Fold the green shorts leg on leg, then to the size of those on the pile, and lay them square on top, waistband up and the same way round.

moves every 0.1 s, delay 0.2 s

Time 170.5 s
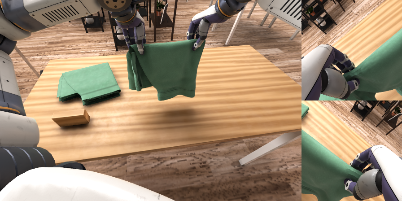C550 R539561365489599494470503595010t516539622i521563624m504564624r487561622l473563609e601531281 L492561359513599497495498400007t516462623i521440625m504440625r487443622l472442609e404532325 E522550

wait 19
R502500500 L501500500 B500500501
R504500499500501500500 L503500500 B500500503
R506500498 L505500500500501500500 B500500505
R509500497500502500500 L507500500500502500500 B500500507
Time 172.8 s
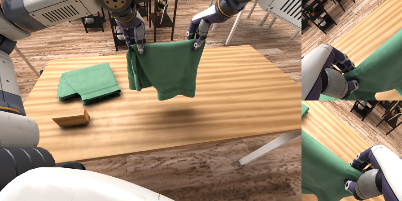C550 R539561365489599494470503595010t516539622i521563624m504564624r487561622l473563609e602531281 L492561359513599497495498400007t516462623i521440625m504440625r487443622l472442609e404532325 E522550

R511499497500503500500 L510500500500502500500 B500500510
R513499496500503500500 L512500500500503501500 B500500512
R515499495500503500500 L514500500500503501500 B500500514
R517500494500503500500 L516500499500503500500 B500500515
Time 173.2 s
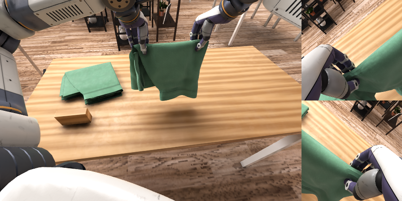C550 R543561364489599494473503596010t516539622i521563624m504564624r487561622l473563609e604531279 L496561359512599497493498400007t516462623i521440625m504440625r487443622l472442609e407532327 E522550

R519500493500504500500 L518500499500503500500 B500500517
R521500492500504500500 L519500499500504500500 B500500518
R522499491500504500500e514498486 L520500499500505500500e515496506 B500500520
R523499490500505500500e515497484 L522500498500505500500e516494505 B500500521
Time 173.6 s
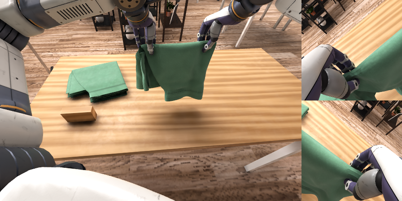C550 R549561362489599495477503597010t516539622i521563624m504564624r487561622l473563609e608532276 L502561359512599496489498401007t516462623i521440625m504440625r487443622l472442609e412531329 E522550

R524499490500505500500e515498484 L523500497500504500500 B500500522
R524500489500505500500m500497500 L524499497500504500500 B500500523
R525500488500505500500 L524499497500505500500 B500500524
R525500488500505500500t500509497l500499500 L524500497500505500500 B500500524
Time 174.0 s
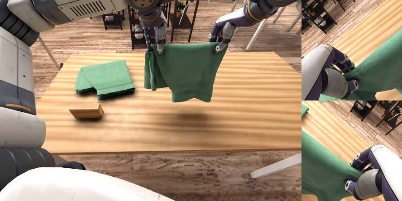C550 R557560358488599495483502598010t516539622i521563624m504564624r487561622l473563609e614531270 L510561359511599495483497402007t516462623i521440625m504440625r487443622l472442609e418529332 E522550

R525500488500505500500t500510497i500493498 L524500496500505500500 B500500523
R525500487500505500500 L525500495500505500500 B500500523
R524500486500505500500i500492498m500497499r500498500 L524500495500505499500 B500500523
R523499486499505500500l500499500 L524500495500505499500 B500500523
